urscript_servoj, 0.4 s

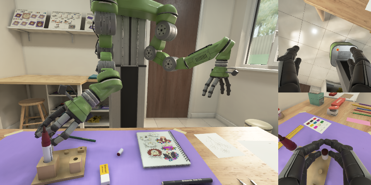R joints 9 -34 74 53 102 88 -41, 473 -450 77, 19 -80 -57, -97 -23 0, 0, tips 19 -7 146, 18 6 146, -18 17 146, -18 -17 146. L joints 25 -35 89 62 68 -157 132, 398 349 133, 0 0 -100, 0 -100 0, 126, tips 18 74 147, 18 -74 147, -18 -74 147, -18 74 147. Torso joints 644. Base. Camera 914 -351 301, -89 39 -23, 40 92 3
servoj([0.1514, -0.5909, 1.2862, 0.9199, 1.7795, 1.5293, -0.7091]) # right
rq_move(255) # right
set_thumb([0.019, -0.007, 0.146]) # right
set_index([0.018, 0.006, 0.146]) # right
set_middle([-0.018, 0.017, 0.146]) # right
set_ring([-0.018, -0.017, 0.146]) # right
servoj([0.4437, -0.6090, 1.5553, 1.0797, 1.1783, -2.7356, 2.3051]) # left
rq_move(0) # left
set_thumb([0.018, 0.074, 0.147]) # left
set_index([0.018, -0.074, 0.147]) # left
set_middle([-0.018, -0.074, 0.147]) # left
set_ring([-0.018, 0.074, 0.147]) # left
set_torso([0.644])
set_base([0.000, 0.000, 0.0000])

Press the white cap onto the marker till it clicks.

servoj([0.1469, -0.6301, 1.4240, 0.9526, 1.7579, 1.6406, -0.8568]) # right
set_thumb([0.019, -0.004, 0.145]) # right
set_index([0.018, 0.001, 0.144]) # right
set_middle([-0.018, 0.013, 0.145]) # right
set_ring([-0.018, -0.012, 0.145]) # right
servoj([0.4437, -0.5998, 1.5322, 1.0957, 1.1832, -2.7410, 2.3100]) # left
set_torso([0.646])
set_base([0.000, 0.000, 0.0001])
